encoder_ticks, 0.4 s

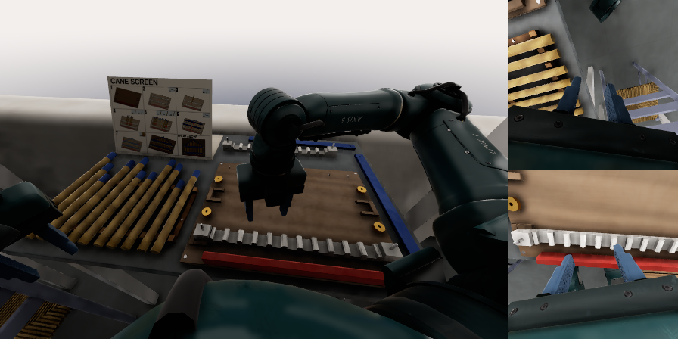R joints 96 41 -82 133 -78 95 101, 297 -115 120, -1 1 -100, -13 -99 -1, 61. L joints 117 69 -100 135 -72 94 -77, 307 249 141, -1 0 -100, -61 79 0, 38. Torso joints 303. Base. Head -18 42. Camera 109 -26 426, 71 -23 -67, -31 -95 0
3140,2511,1116,3561,1161,3130,3192,61,3379,2837,911,3579,1226,3123,1167,38,303,0,0,2048,1843,2525

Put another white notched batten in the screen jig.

3122,2561,1109,3476,1129,3144,3087,61,3379,2837,911,3579,1226,3123,1167,38,303,0,0,2048,1844,2525
